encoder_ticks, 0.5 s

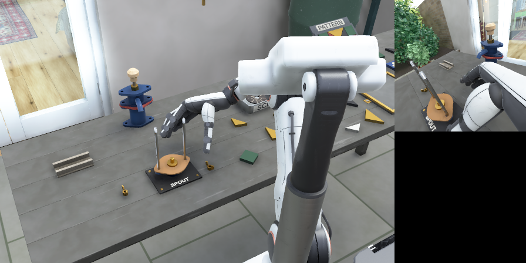R joints 24 33 92 30 94 -92, 606 5 85, -38 63 -68, 86 52 1, 136, tips 21 -15 175, 29 144 178, 6 149 178, -18 149 173, -40 147 146. Torso joints 405. Base. Camera -330 465 944, 69 -37 -62, -48 -88 0
2322,2425,3092,2388,3119,1003,136,21,-15,175,29,144,178,6,149,178,-18,149,173,-40,147,146,405,0,0,2048

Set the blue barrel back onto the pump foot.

2342,2513,2989,2505,3077,1114,98,22,12,177,30,128,178,6,125,178,-18,128,173,-39,135,152,405,0,0,2048
